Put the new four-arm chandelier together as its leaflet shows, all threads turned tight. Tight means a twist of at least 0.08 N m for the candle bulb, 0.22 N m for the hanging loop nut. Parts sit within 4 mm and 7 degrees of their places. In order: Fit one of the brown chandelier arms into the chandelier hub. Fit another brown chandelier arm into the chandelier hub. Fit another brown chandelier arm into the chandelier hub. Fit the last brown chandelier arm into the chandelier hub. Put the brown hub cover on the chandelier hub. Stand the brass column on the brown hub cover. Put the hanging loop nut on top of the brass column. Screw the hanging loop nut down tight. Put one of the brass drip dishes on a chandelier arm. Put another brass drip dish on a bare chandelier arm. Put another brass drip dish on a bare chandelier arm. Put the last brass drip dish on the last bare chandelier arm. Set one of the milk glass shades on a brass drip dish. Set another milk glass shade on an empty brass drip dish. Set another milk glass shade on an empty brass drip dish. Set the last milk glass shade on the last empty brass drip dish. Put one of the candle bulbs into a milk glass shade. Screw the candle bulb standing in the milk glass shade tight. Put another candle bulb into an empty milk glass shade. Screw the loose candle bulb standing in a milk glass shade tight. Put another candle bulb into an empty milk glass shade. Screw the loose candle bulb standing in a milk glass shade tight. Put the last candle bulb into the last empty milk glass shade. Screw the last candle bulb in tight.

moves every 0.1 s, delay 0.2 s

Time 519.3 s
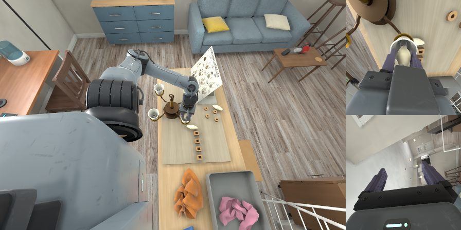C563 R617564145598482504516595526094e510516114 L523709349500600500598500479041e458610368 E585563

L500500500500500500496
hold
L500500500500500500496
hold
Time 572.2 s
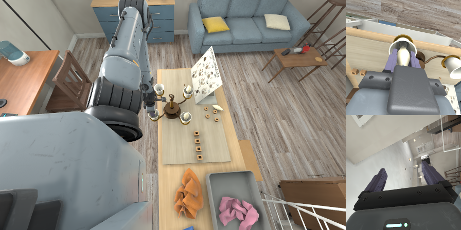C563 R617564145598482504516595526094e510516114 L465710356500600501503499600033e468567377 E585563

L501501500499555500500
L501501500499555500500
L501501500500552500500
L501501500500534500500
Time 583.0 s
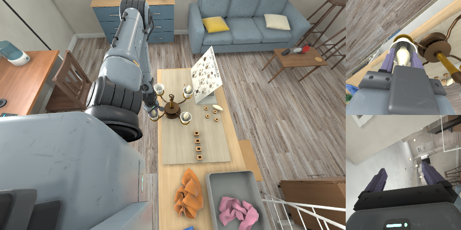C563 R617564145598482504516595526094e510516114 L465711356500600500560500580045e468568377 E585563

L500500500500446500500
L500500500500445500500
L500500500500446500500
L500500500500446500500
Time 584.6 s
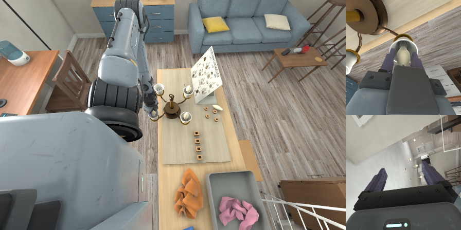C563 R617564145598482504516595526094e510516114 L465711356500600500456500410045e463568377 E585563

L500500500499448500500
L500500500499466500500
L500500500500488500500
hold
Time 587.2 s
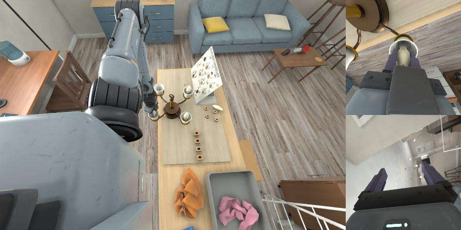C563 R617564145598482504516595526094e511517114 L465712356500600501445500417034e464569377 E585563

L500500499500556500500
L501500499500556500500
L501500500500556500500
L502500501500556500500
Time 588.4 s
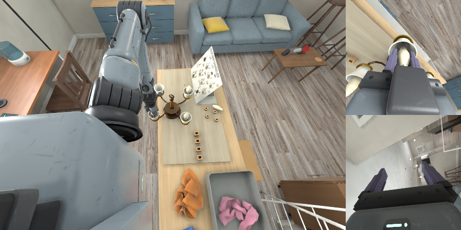C563 R617565145598482504516595526094e511517114 L465712356499600500438499578033e465569377 E585563

hold
hold
hold
hold
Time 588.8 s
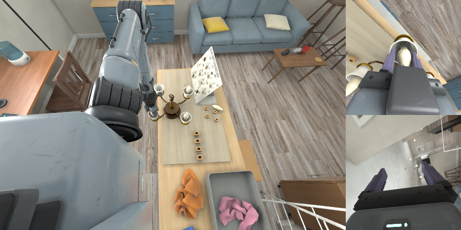C563 R618565145598482504516595526094e511517114 L466712356500600500438500578045e465569377 E585563

hold
hold
L501484500500500500497
L506468501
L524465505501496500500e527464493
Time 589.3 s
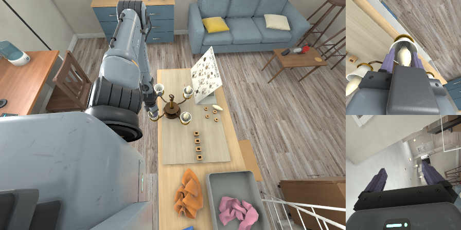C563 R617565145598482504516595526094e511517114 L465712356500600500438501578045e465569377 E585563

L541471505501491500500e523468492
L553483507501481500500
L557494508502470499497
L554500508503463498500
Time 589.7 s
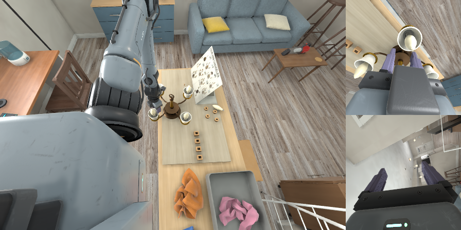C563 R618564145598482504516595526094e510516114 L475698357501600501433500574042e475554374 E585563

L550502508503460498500
L547504507503457497500
L544507507503456496500
L542510507503456495500
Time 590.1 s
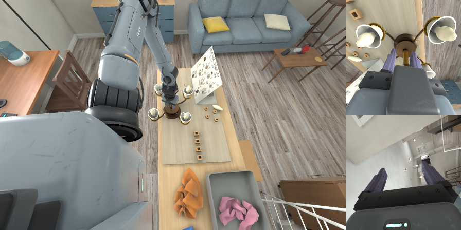C563 R617564145598482504516595526094e510517114 L499697361502600505405500530039e472559376 E585563

L541512507503456495500
L540515506503456495500
L540518505503457494500
L541522505503457493500
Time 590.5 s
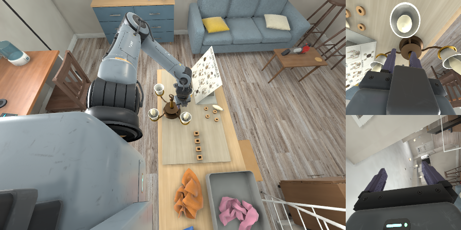C563 R617564145598482504516595526094e510517114 L518701364503599511407507464039e461585376 E585563

L542525506502459493500
L545528506502463493500
L547529507502467493500
L545530507502477495500
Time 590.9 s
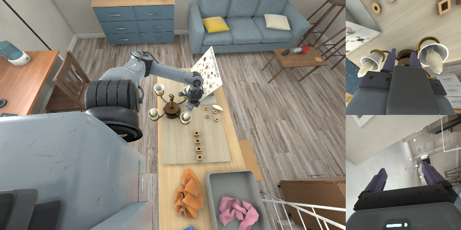C563 R617564145598482504516595526094e510517114 L536710367504599516449516415039e465614366 E585563

L540530507502488497500
L531529505502495498500
L521526504
L511516504
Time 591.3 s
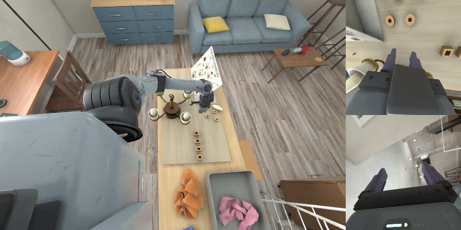C563 R618564145598482504516595526094e510517114 L555723369505598519484519403039e481628354 E585563

hold
hold
hold
B500501499
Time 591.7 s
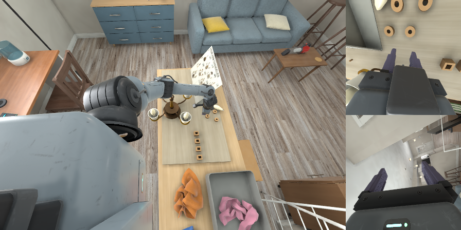C563 R617564145598482504516595526094e510517114 L561730370505598520485520403039e488630349 E585563

B499507494
B497518484
B495531472
B494543461
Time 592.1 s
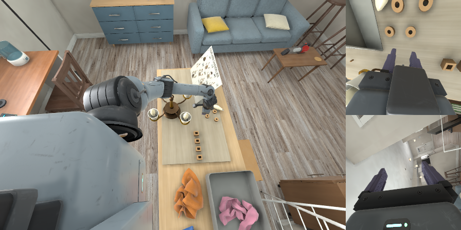C562 R613555148598482503517595525094e505507119 L559721375506598520484521403039e486621355 E585563

B493552453
B492558448
B492561445
B492561445
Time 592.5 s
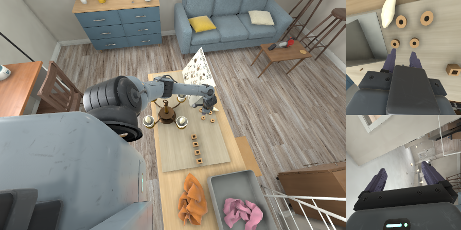C564 R614561145598482501517595525094e506513117 L564727372506598520483521404039e490627353 E585563

B493557448
B493551454
B494542461
B496532471
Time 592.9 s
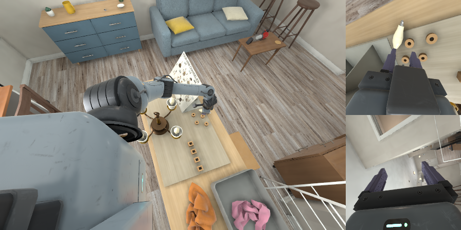C563 R612557150598482502517595525094e504509122 L560723378506598520483521404039e487623357 E585563

B497520482
hold
hold
hold
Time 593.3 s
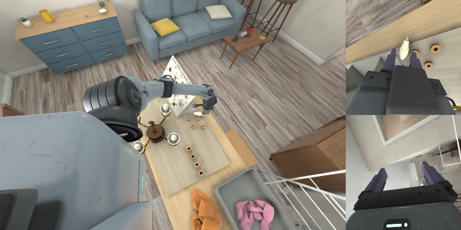C563 R615561144598482503516595526094e507513114 L561727370505598520484521404039e488627349 E585563

hold
hold
hold
hold
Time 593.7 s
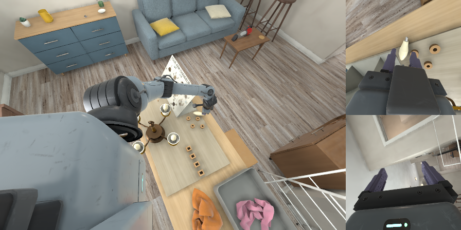C563 R615561143598482503516595526094e508513114 L561727370505598520484521403039e488627349 E585563

L502501504500501500500
L504502508
L504501506500501500500
hold
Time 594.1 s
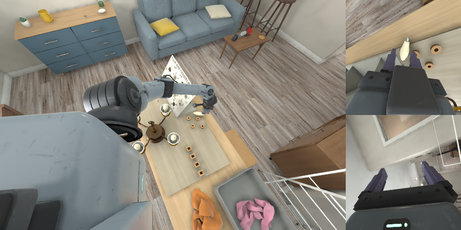C563 R615561143598482503516595526094e508513114 L561727371506598520484521404039e488627349 E585563

hold
L500499501505500499500
L500497502509500498500
L500496501510500498500
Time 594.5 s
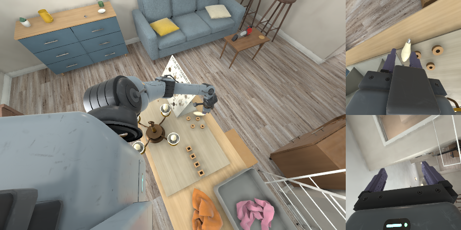C563 R615561143598482503516595526094e508513114 L562727372506598521483522404039e489627348 E585563

L500496501509500499500
L500499499505500499500
L499502497
L500502498
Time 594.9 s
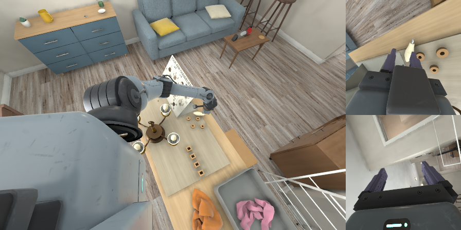C563 R615561143598482503516595526094e508513114 L562726372508594534484535408039e486627350 E585563

hold
hold
hold
hold
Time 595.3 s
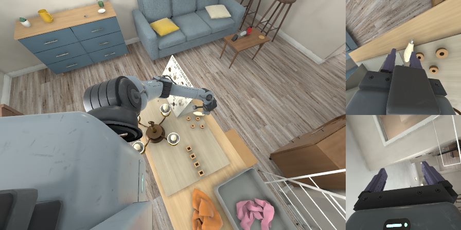C563 R615561143598482503516595526094e508513114 L562727372509593535484536408039e485627349 E585563

hold
hold
hold
L500500499
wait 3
L500514500501500500500
L500529500
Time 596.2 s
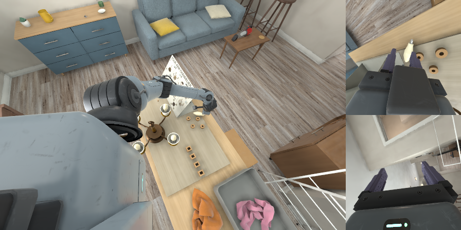C563 R615561143598482503516595526094e508513114 L562727372509593534484535408039e485627349 E585563

L500534499
L500531500
L500526500
L500520500
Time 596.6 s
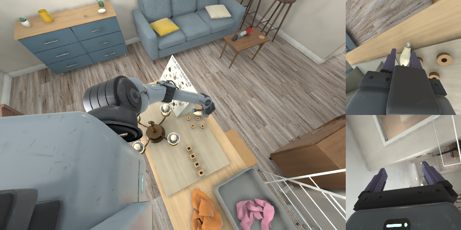C563 R615561143598482503516595526094e508513114 L562738372508593535484536408039e490630345 E585563

L500510500
hold
hold
hold
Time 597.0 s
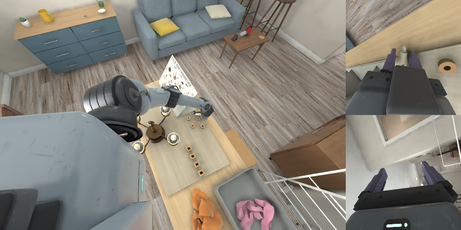C563 R615561143598482503516595526094e508513114 L562745371509593535484536408039e495633339 E585563

L500500500500500500496
hold
L500500500500500500496
hold
L500500500500500500496
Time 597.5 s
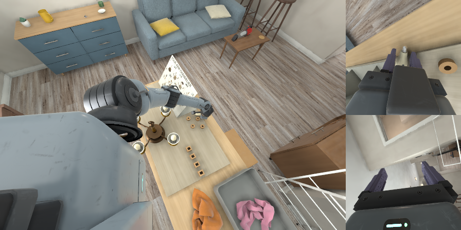C563 R615561143598482503516595526094e508513114 L562745372509593535484536408035e495633339 E585563

hold
L500500500500500500496
hold
L500500500500500500496
hold
L500500500500500500496
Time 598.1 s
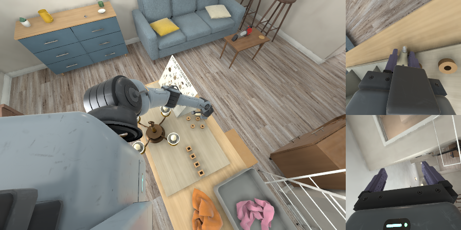C563 R615561143598482503516595526094e508513114 L562745372509593535484536408031e495633339 E585563

hold
L500498500500500500496
L500486500
L500471500500500500505
L500460502
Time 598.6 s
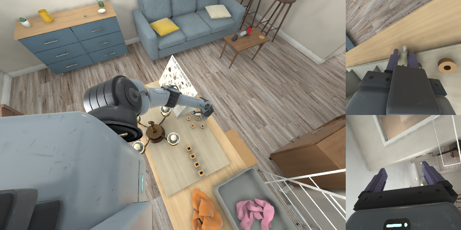C563 R615561143598482503516595526094e508513114 L562744371509593535484536408028e494632339 E585563

L500457501
L500465500
L500477500
L500489500
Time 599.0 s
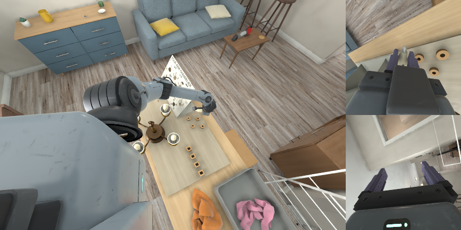C563 R615561143598482503516595526094e508513114 L562727372509593536484537408028e486628348 E585563

L500496500
hold
hold
B499499500
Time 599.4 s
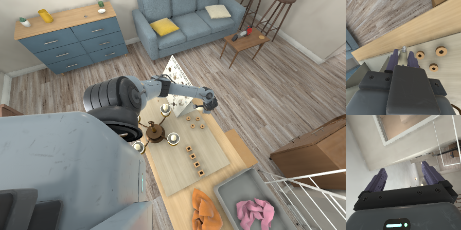C563 R615561143598482503516595526094e508513114 L562723372509593535484536408028e484627350 E585563

B491497500
B477494499
B463490497
B453488496
B451487497
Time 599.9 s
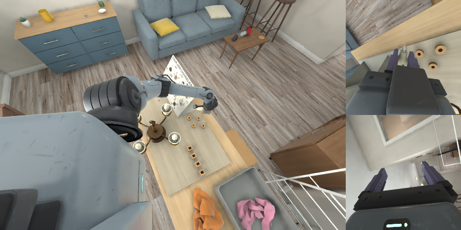C564 R612562146598482504516595526094e505514115 L558723373509593535485536408028e479628351 E585563

B456489497
B466491498
B481495499
hold
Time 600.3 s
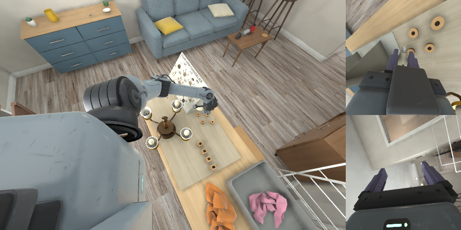C563 R613559144598482503516595526094e506511114 L560721372509593535484536408028e482625351 E585563

hold
hold
hold
hold
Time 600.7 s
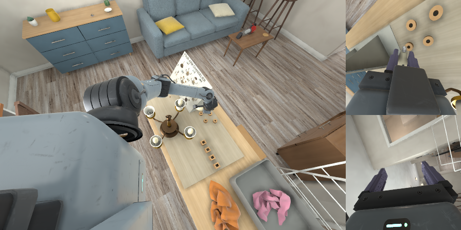C563 R611560144598482502517595525094e503513115 L561722373509593535483536408028e482626352 E585563

hold
L504505488
L508510474
L512515461
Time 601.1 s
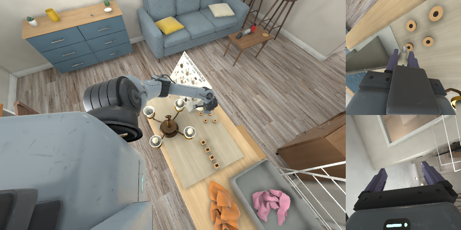C563 R611560144598482502517595525094e503513115 L560722373509593535483536408028e481626352 E585563

L513517456500499500500
L513518455
L512517458
L511517464
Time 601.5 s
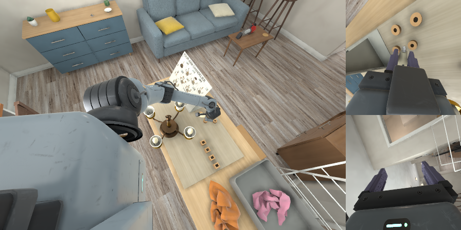C563 R611560144598482502517595525094e503513115 L564728357509593535484536408028e486632345 E585563

L510517471
L507518480
L504517488
L501510495
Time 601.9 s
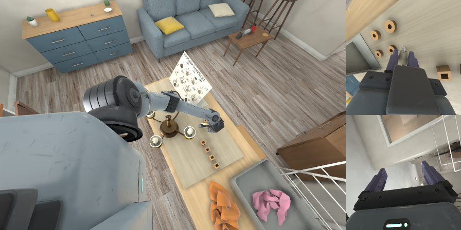C563 R611560144598482502517595525094e503513115 L569736341508593535484536408028e492636335 E585563

L500503499
hold
hold
hold
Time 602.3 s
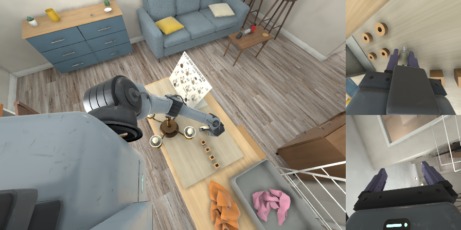C563 R611560144598482502517595525094e503513115 L570741338509593535484536408028e495637331 E585563

L500502500
L500505500
L500506499
L500505500
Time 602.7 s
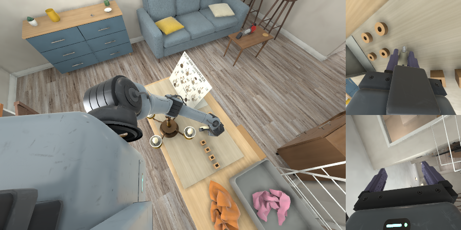C563 R611560144598482502517595525094e503513115 L570741338509593535484536408028e495637331 E585563

L500505500
L500505500
L500504500
hold
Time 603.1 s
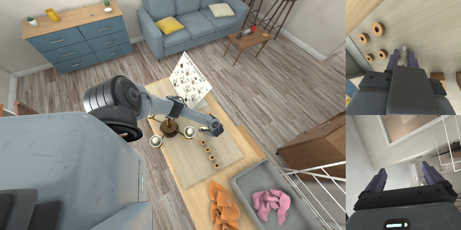C563 R611560144598482502517595525094e503513115 L570744338509593535484536408028e497637329 E585563

L500501501
hold
hold
L499501500500500500512
